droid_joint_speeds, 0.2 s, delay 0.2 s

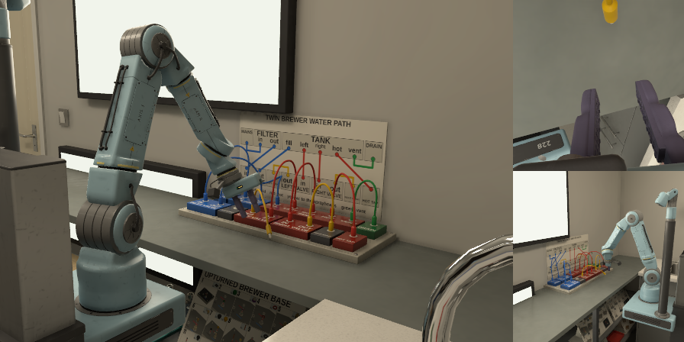R joints -14 15 -17 133 -54 37 7, 430 -87 107, 13 -44 -89, 30 -84 46, 30. Torso joints 534. Base. Camera -575 -856 474, 79 58 -19, 59 -81 2

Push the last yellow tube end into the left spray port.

[0.07, 0.37, -0.01, -0.21, 0.01, -0.22, 0.13, 0.58, 0.000, 0.000, 0.000, 0.00]
